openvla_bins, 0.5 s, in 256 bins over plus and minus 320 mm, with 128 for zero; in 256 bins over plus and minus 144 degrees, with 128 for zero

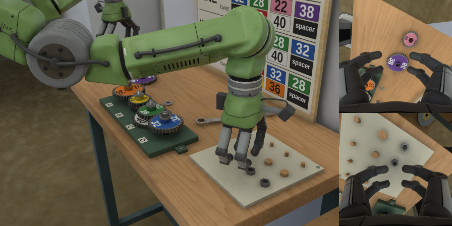R 144 91 723, 6 88 47, -52 43 -74, 26, tips 18 -21 131, 18 21 131, -18 20 130, -18 -20 130. L -160 -214 1194, 7 88 47, 64 -40 65, 55, tips 18 35 135, 18 -36 135, -18 -35 135, -18 35 135. Base. Camera 466, -7 -88 -47

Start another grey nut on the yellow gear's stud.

128 129 129 128 128 128 52 128 128 128 128 128 128 128 128 128 128 128 128 128 128 128 128 128 128 111 128 128 128 128 128 128 128 128 128 128 128 128 128 128 128
